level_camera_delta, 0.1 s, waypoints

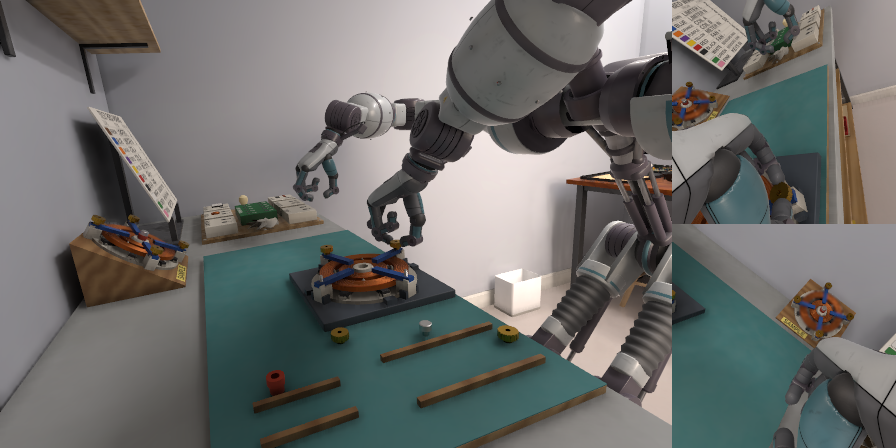R -67 191 1048, 0 100 -1, -88 0 -48, 17, tips 24 32 133, 26 85 135, 9 55 92. L 101 245 737, 0 100 0, 77 -1 -64, 9, tips 23 -38 133, 26 -78 135, 9 -56 78. Base. Camera 313, -2 25 97, 100 9 0

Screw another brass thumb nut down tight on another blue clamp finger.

R500500500500501500501t499500500i500500500m500500499 L501501501500510500491t503487495i502512494m500500500 B500500500
